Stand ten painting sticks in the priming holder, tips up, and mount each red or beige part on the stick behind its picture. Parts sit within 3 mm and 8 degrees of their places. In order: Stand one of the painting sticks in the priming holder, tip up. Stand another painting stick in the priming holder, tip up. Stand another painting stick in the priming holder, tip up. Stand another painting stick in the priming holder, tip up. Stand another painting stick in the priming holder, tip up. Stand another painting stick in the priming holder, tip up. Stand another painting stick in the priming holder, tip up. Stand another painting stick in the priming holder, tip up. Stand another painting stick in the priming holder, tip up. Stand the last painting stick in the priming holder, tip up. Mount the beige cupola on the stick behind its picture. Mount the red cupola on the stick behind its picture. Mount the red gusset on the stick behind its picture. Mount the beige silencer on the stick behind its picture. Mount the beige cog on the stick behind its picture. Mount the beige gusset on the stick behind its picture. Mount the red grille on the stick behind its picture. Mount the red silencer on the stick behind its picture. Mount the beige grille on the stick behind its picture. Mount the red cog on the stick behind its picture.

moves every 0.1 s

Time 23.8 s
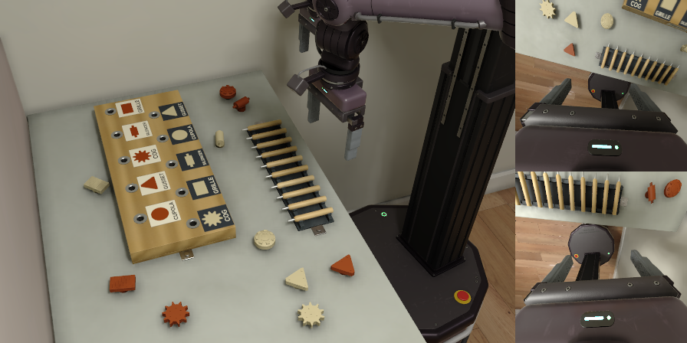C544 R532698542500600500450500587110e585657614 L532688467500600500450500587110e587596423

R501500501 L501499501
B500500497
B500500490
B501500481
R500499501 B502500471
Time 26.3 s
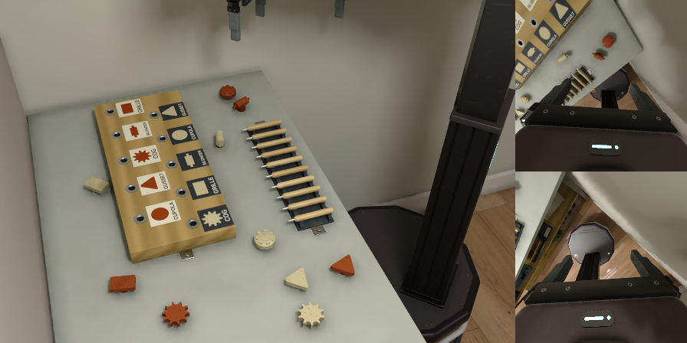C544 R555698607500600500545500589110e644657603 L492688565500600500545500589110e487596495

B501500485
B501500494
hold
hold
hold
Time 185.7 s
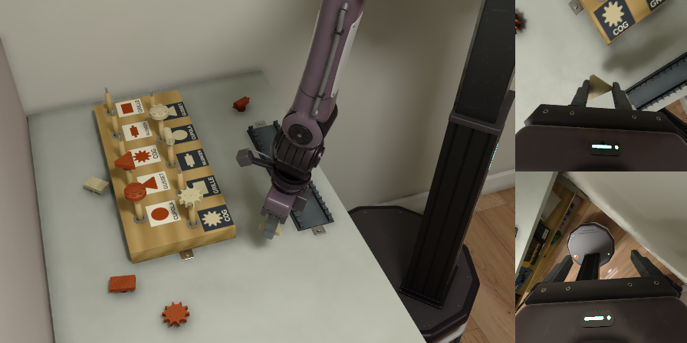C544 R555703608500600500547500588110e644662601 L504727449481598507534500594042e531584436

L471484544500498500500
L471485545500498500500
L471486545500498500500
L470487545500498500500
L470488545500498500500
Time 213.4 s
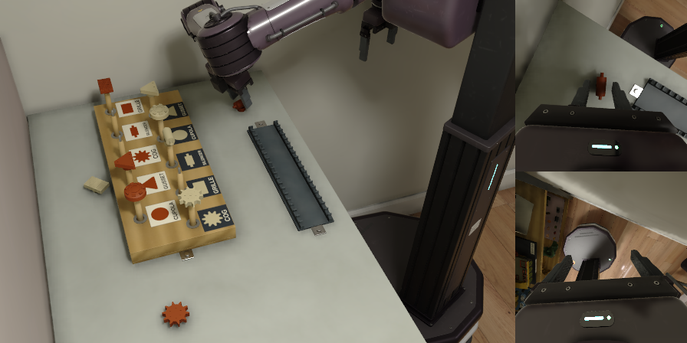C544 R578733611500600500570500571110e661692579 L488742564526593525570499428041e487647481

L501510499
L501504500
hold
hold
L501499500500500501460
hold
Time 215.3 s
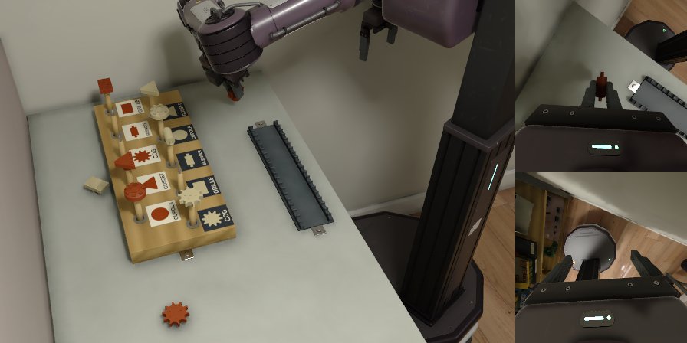C544 R578733611500600500570500571110e661692579 L483732562523593527577500436018e488642476

L467469484500482500500
L463472482500481500500
L460475480500481500500
L459478479500481500500
L458481479500481500500
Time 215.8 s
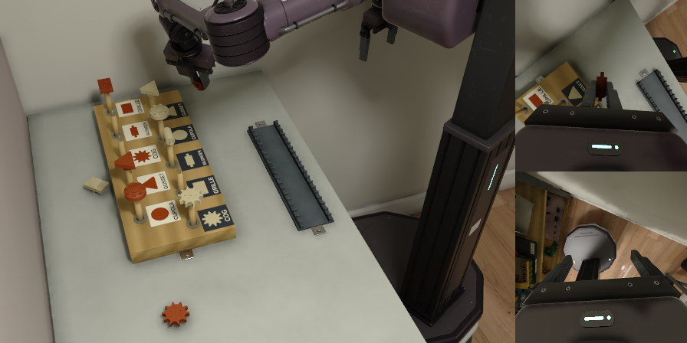C544 R578733610500600500570500571110e661692579 L462718551512593534594500467018e491633467

L457482479500481500500
L457484478500481500500
L457487478500481501500
L456489477499481501500
L455491477499481500500
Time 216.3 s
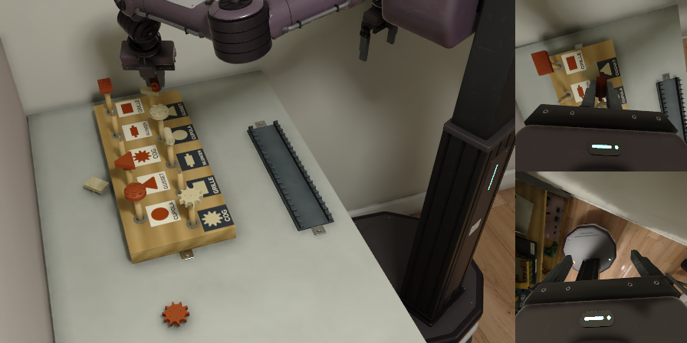C544 R578733610500600500570500571110e661692579 L437710539499593536600500503018e492630466

L456495477500481500500
L461500479500483501500
L466504482500485501500e492503511
L477509488500490501500e494504510
L487512493499495501500
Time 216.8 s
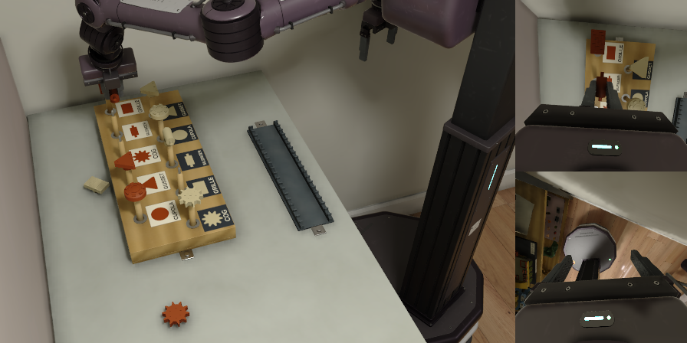C544 R578733610500600500570500571110e661692578 L417711529489593534595499531018e489633471

L496512496499498500500
L499506499
L502502500
hold
hold
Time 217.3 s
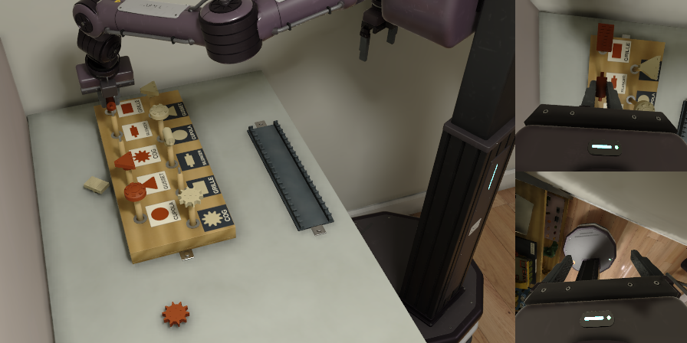C544 R578733610500600500570500571110e661692578 L415715528489594533594500533018e488634472

hold
hold
L502501500
L503505499501500501500
L503509499
L502511500
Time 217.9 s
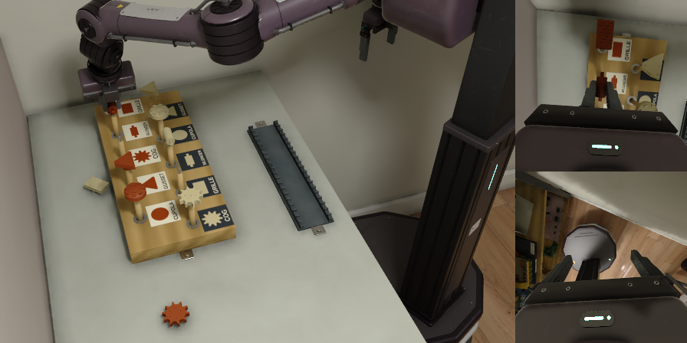C544 R578733610500600500570500571110e661692578 L416718527488593534594500533018e489635471

L501512500
L501513500
L502515499
L502519499
hold
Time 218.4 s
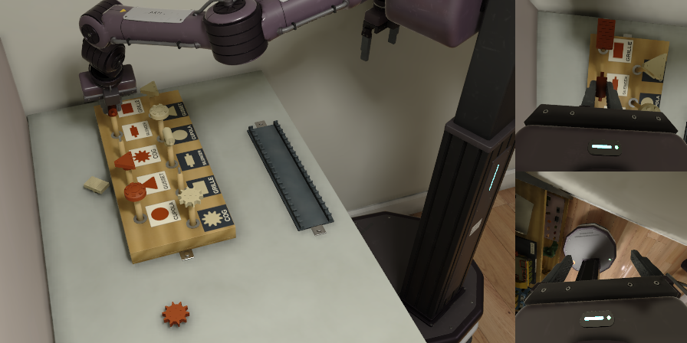C544 R579733611500600500570500571110e661692579 L415720528486592536594501534018e488636472

hold
hold
L502510499
L502502499497500498523
L502501499
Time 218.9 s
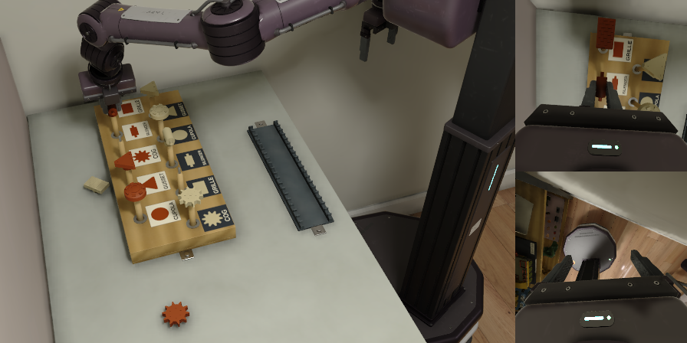C544 R578733611500600500570500571110e661692579 L415720528488593534594500533018e489636472

L502500500
hold
hold
hold
L502497499
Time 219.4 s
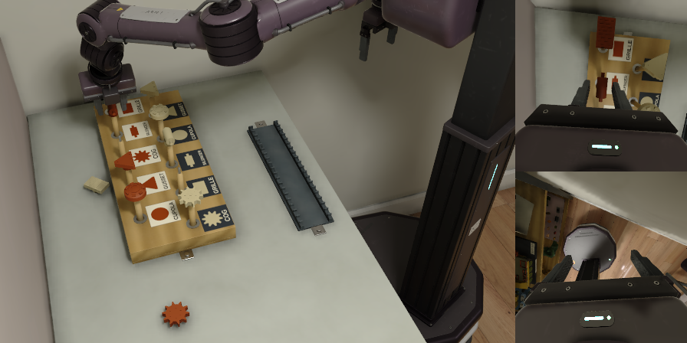C544 R578733610500600500570500571110e661692578 L415720527488593534594500533041e488636472

L502490498
L502483496500499500500
L500483489499495500500
L498488481498490499500
L496497474498486499500
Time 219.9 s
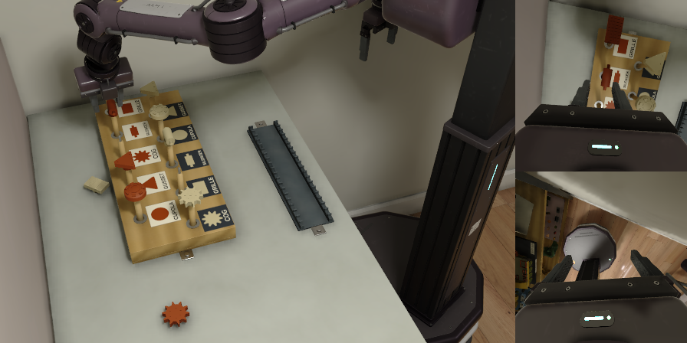C544 R578733610500600500570500571110e661692578 L415714521486594530590500543041e490633469

L495505469497483499500
L495509468496482498500
L495512469497483497500
L495514471497483498500
L495515471497483498500
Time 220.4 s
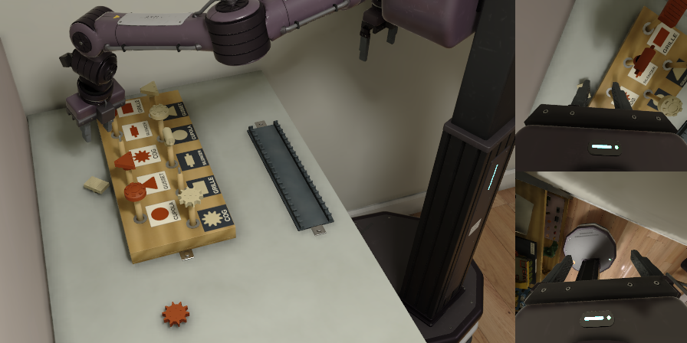C544 R578733610500600500570500571110e661692578 L411720504481596519571500570041e491632467

L496516472497483497500
L496518473497483497500
L497518477498484498500
L498517481498486498500
L499514487499490498500
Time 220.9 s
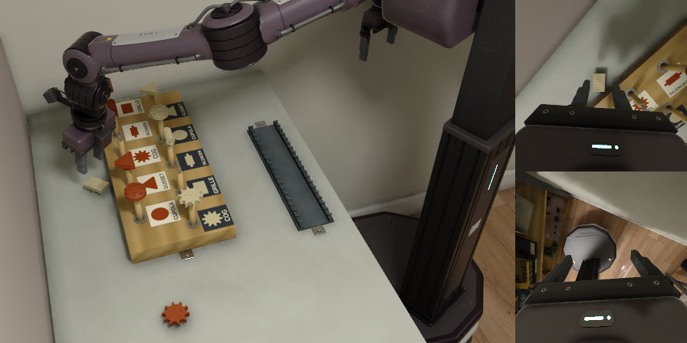C544 R578733610500600500570500571110e661692578 L409730491482598510548500588041e490636470

L500511493499494499500
L501508497
L501505499500499500500
hold
hold
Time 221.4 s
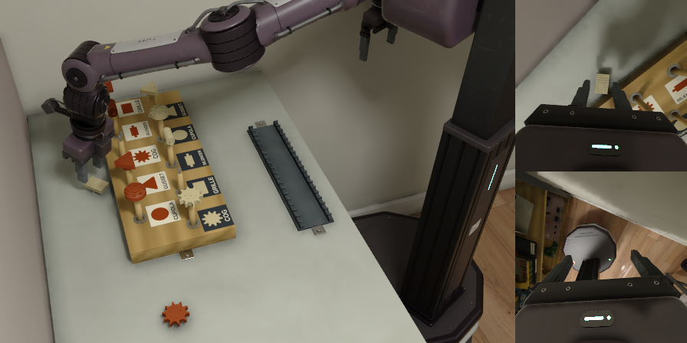C544 R578733610500600500570500571110e661692578 L408734490483598509544500590041e489639473

L502499500
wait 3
L502504500
L502511500
L503518500
L503520500
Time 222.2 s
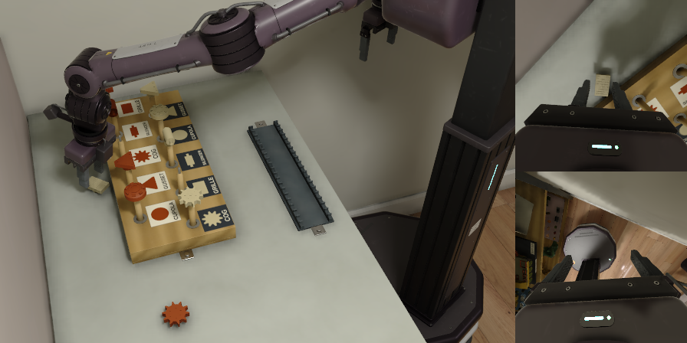C544 R578733610500600500570500571110e661692578 L408739490483598509544500590041e488642474

L502516500
L501509500
L502503500499501501500
hold
L502498500500500500500
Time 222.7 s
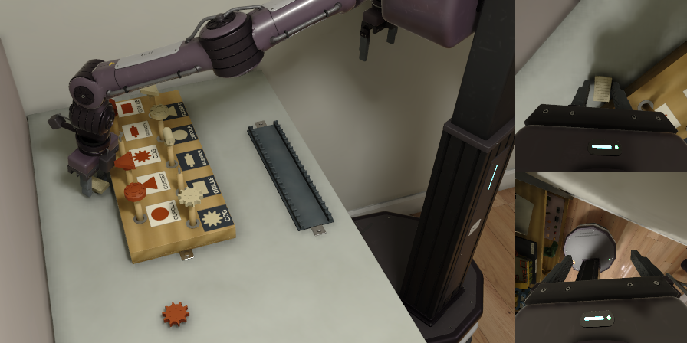C544 R578733610500600500570500571110e661692578 L409744490482598508545501589041e488644476

L501498500500499500460
L502499500500500500500
L502499501
hold
hold
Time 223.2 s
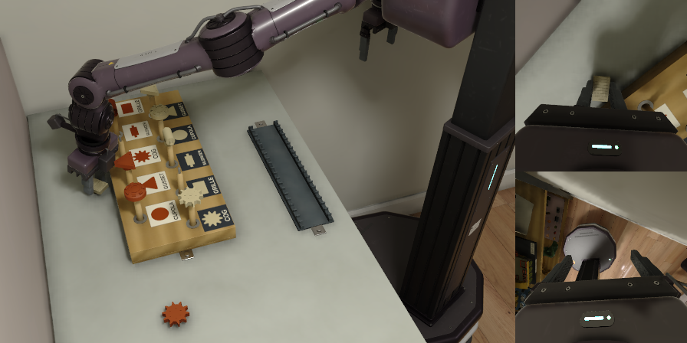C544 R578733610500600500570500571110e661692578 L408744490483598508545500589029e488644477

hold
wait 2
L502488500
L503477500500502500500
L507466498500507500500
L513458498500511500500
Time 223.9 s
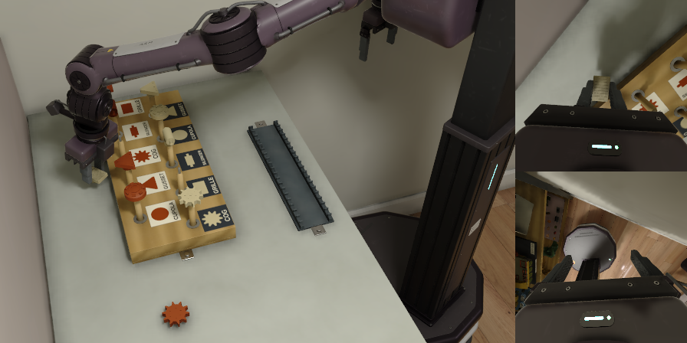C544 R578733611500600500570500571110e661692578 L410734490483598509551501586029e489639472

L521453496500514500500
L529453495500517500500
L536456494500517500500
L541461494501517500500e527460474
L546467493501517499500e531464476
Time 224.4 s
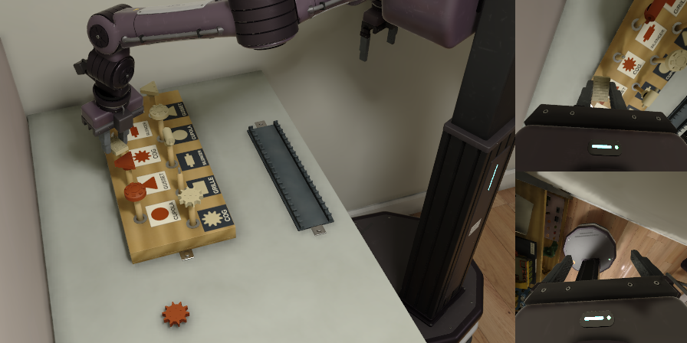C544 R578733610500600500570500571110e661692578 L428711487486598514575501566029e501618455

L550473492500517499500e534466479
L553483491500517500500e537467482
L554493490500517500500e536472486
L547507491501516499500
L536520494501514499500
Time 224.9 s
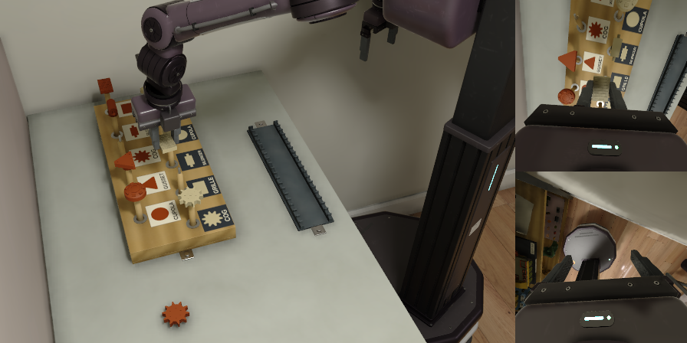C544 R578733610500600500570500571110e661692578 L454707482492598518591500540029e520601447

L521524497500510500500
L509521499500505500500
L504515499500502500500
L502508500
L502502500
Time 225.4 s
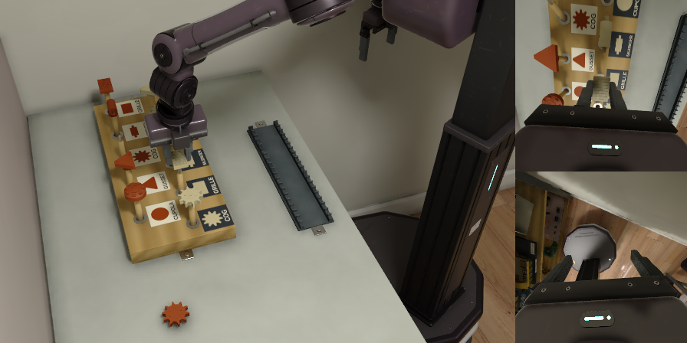C544 R578733610500600500570500571110e661692578 L458716482493598518594500533029e519602447

hold
hold
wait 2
L500502500
L500504500
L501505500
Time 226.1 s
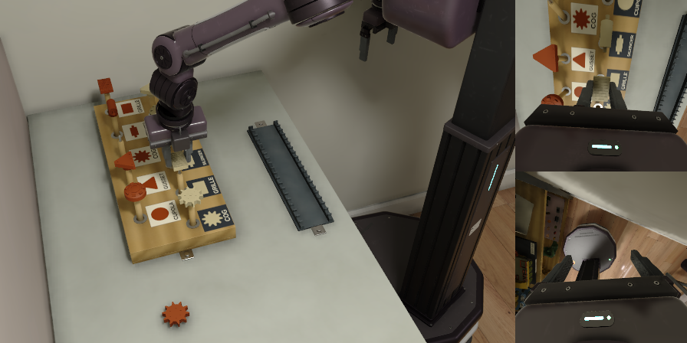C544 R578733610500600500570500571110e661692578 L458717482493598518594501534029e518603447

L501504500
L501503500
L502502500
hold
L501500500
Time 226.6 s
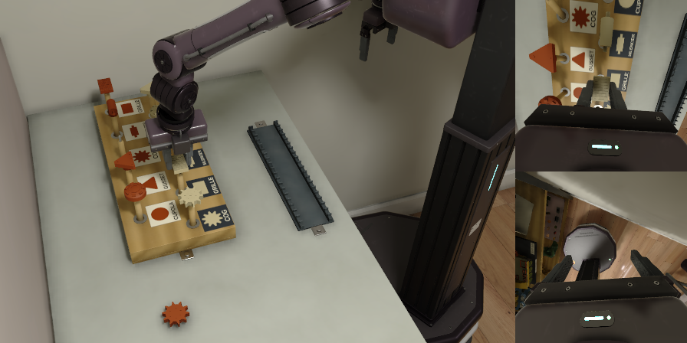C544 R578733610500600500570500571110e661692578 L458719482493598518594501534029e518604447

hold
hold
L501504500
L501509500
L502511500
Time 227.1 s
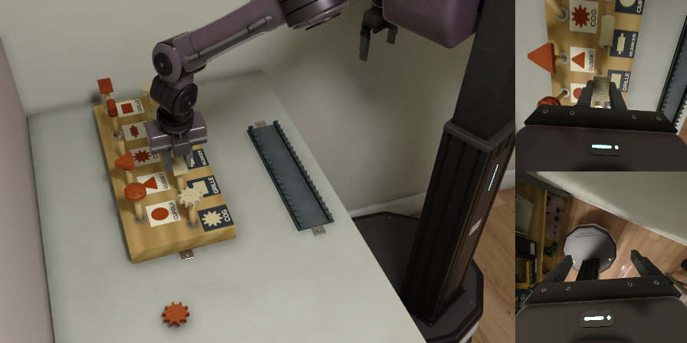C544 R578733611500600500570500571110e661692579 L457720482493598518594501534029e517604447

L503514500
L502517500
L502519499
L502520499499501498500
hold
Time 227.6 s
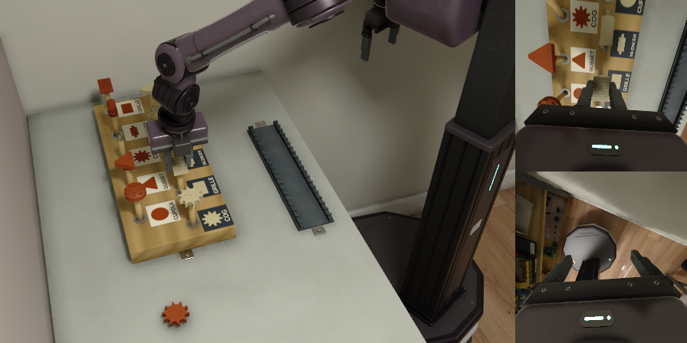C544 R579733611500600500570500571110e661692579 L457720482491598518594502533029e516605448

hold
L502520500500500498500
hold
L502521500
L502522500
L502523500
R497500499 L497503499500500500500
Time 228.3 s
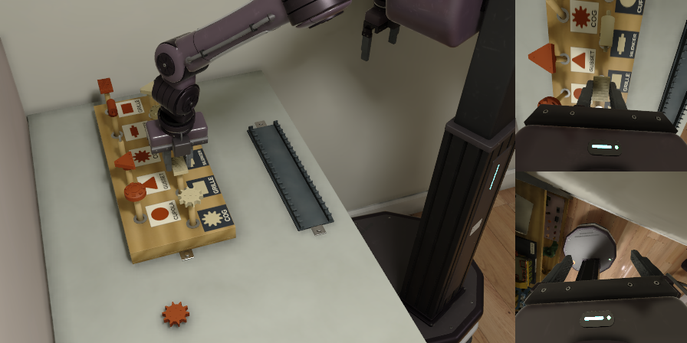C544 R579733611500600500570500571110e661692579 L458720482492598518594502533029e516605448

hold
hold
hold
L498503501500500501500
hold
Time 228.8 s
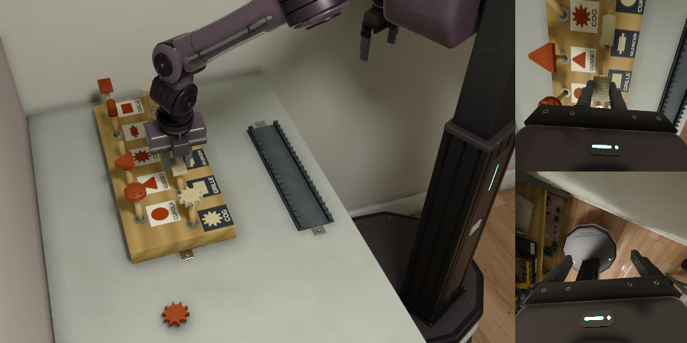C544 R578733610500600500570500571110e661692579 L457720481493598518594501533029e516604448

hold
L500503502500500500513
hold
hold
hold
hold
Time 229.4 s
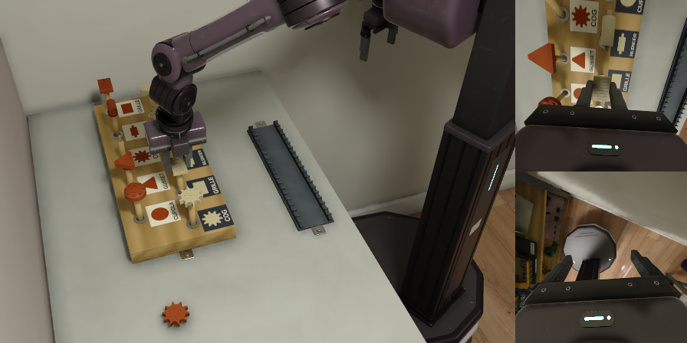C544 R578733610500600500570500571110e661692579 L457721482493598518594501533037e516604448

hold
L502499500
hold
hold
hold
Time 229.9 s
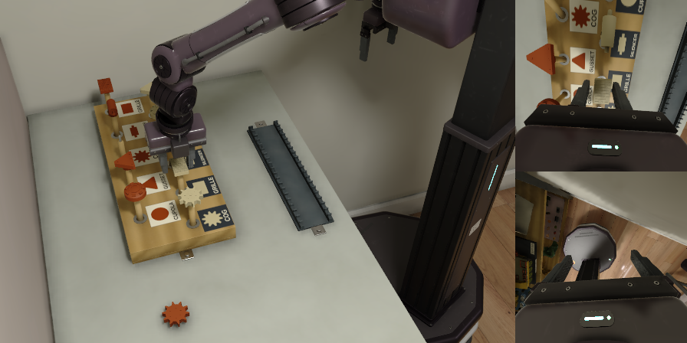C544 R578733610500600500570500571110e661692578 L457721482493598518594501533042e516605448

hold
hold
hold
L501497500
L502490499
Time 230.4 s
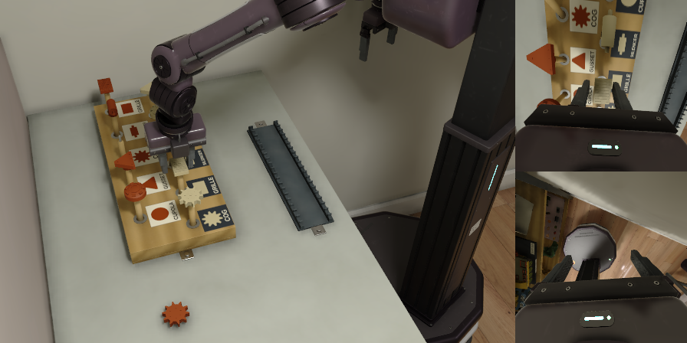C544 R578733610500600500570500571110e661692578 L457721482493598518594501533042e516604448

L502482495500500500526
L503482480500497500500
L505487463501494501500
L506492452502492501500
L506497449503490501500
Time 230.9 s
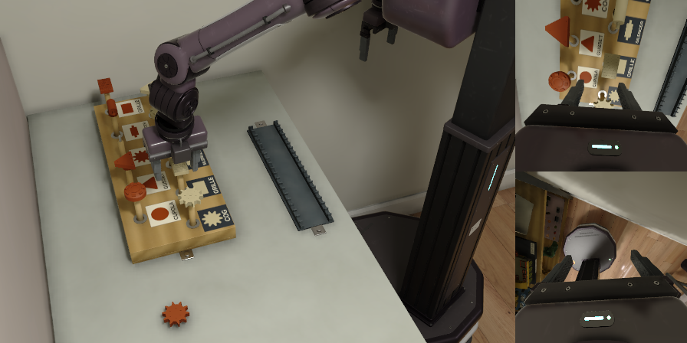C544 R578733610500600500570500571110e661692578 L458714468491598519591501541068e524598446

L505501448503487502500
L505502448503485502500
L505504450504484502500
L504505454504483503500
L503506459503482504500
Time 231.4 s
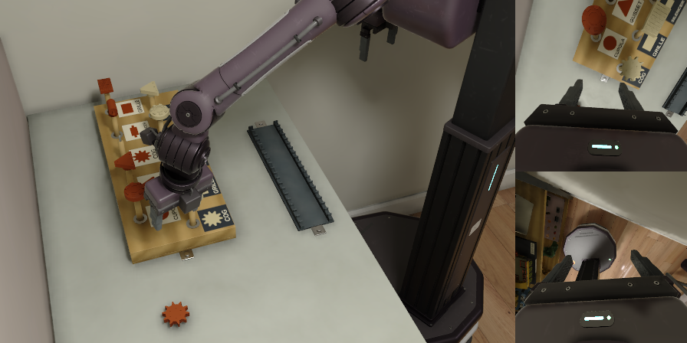C544 R578733610500600500570500571110e661692578 L460716440481596522576500565068e532600443

L503507463503482504500
L503507468503482503500
L502507471503482503500
L502508474502482504500
L501508476502482505500
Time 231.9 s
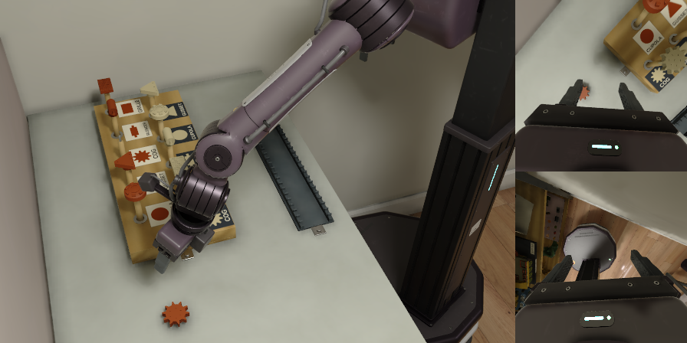C544 R578733610500600500570500571110e661692578 L461721422468593518550500587068e538607439

L501508478502482505500
L501509480501482504500
L501510481501482504500
L501511484501482505500
L501512487500483505500
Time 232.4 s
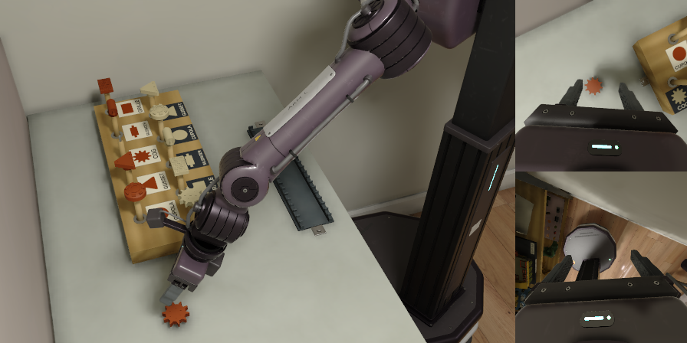C544 R578733610500600500570500571110e661692578 L461727411455589508517500599068e545616436

L501512489500484504500
L500512492500489503500
L500511495500493502500
L500509499
L501506500
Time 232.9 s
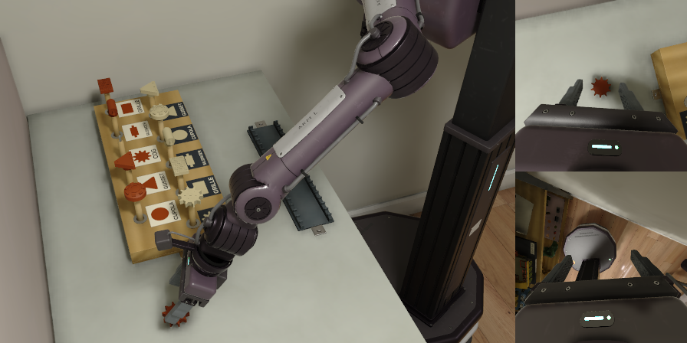C544 R578733610500600500570500571110e661692578 L461733407450587499498500600068e548624436

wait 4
L500499501
hold
hold
hold
L501506501500499501500
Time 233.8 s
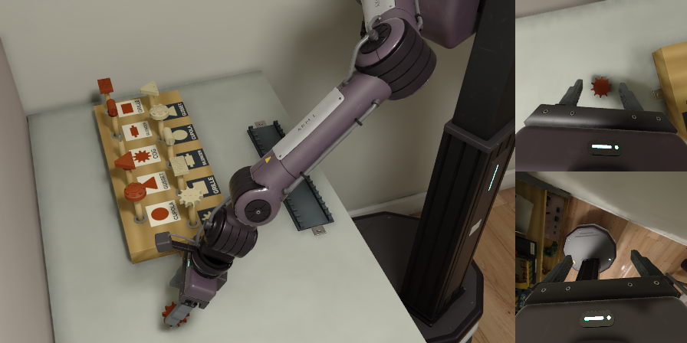C544 R578733610500600500570500571110e661692578 L461734407450587499499500600068e548624436

L500513502
L500519502
L499521502
L500516501
L501509501
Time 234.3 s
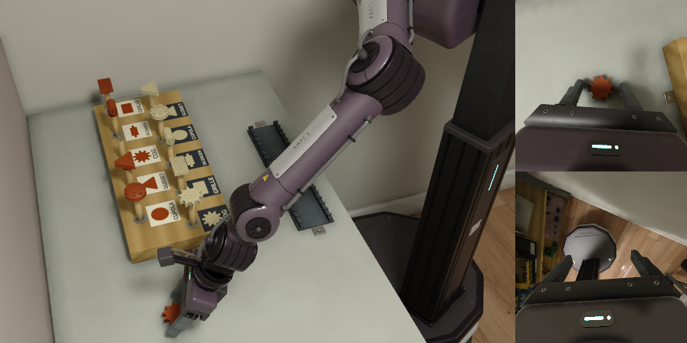C544 R578733610500600500570500571110e661692578 L461744408450586499498500600068e545631436

L502503501
L501500500
hold
L500499501500500500460
L501499501500500500460
L501499501500500500460
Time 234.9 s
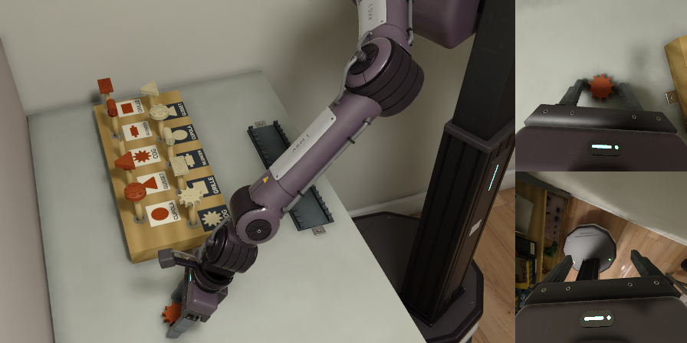C544 R578733610500600500570500571110e661692578 L461745408450586499498500600068e545632436

hold
L500499501500500500460
L500499501500500500460
L501499500500500500490
L501499500500500500490
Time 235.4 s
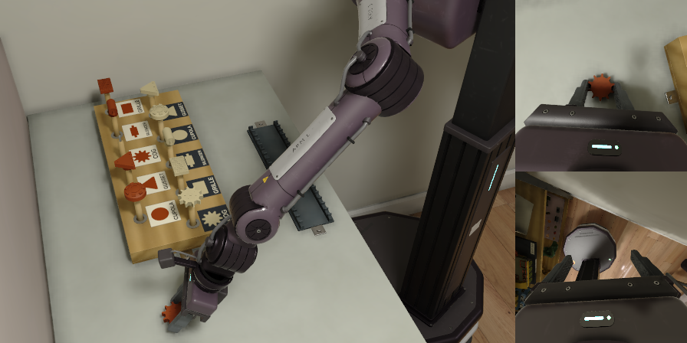C544 R578733610500600500570500571110e661692578 L461745408450587499498500600047e545632436

L501499500500500500490
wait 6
L500499501
hold
hold
hold
L500490502
L500479504
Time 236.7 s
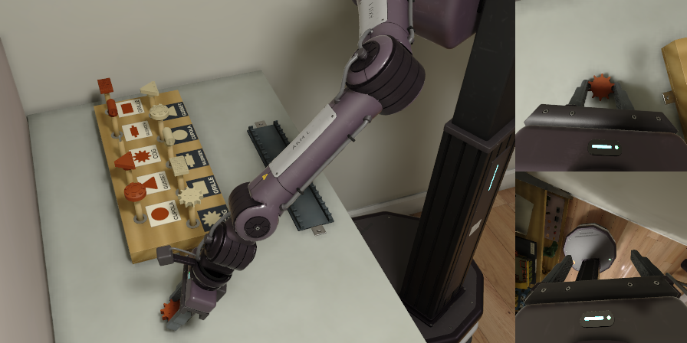C544 R578733610500600500570500571110e661692578 L461742408450587499498500600047e545631436

L498467510
L494459519
L490459530
L487464536
L484469541
